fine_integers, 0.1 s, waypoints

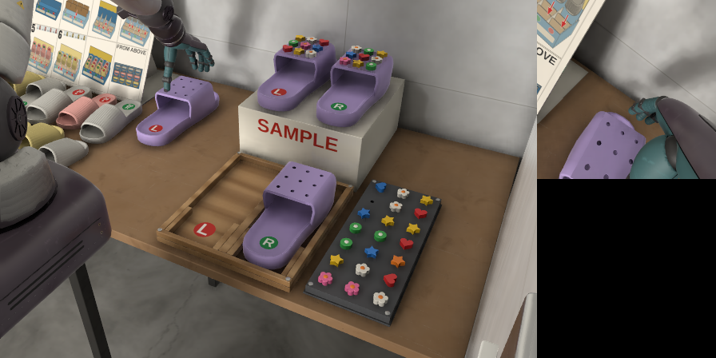R 722 216 83, -1 8 -100, 100 2 0, 96, tips 15 -17 120, 21 111 122, 4 111 122, -13 112 119, -28 109 99. Base. Camera -233 -516 656, 71 37 -59, 46 -89 0
72216,21560,8323,-21567,-22044,-783,9600,1515,-1693,12007,2111,11113,12151,390,11085,12229,-1258,11167,11874,-2826,10900,9915,0,0,0

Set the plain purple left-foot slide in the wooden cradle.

72242,21585,6267,-21623,-22015,-832,9600,1523,-1673,12037,2102,11030,12143,395,11102,12226,-1251,11189,11858,-2827,10917,9910,8,17,2
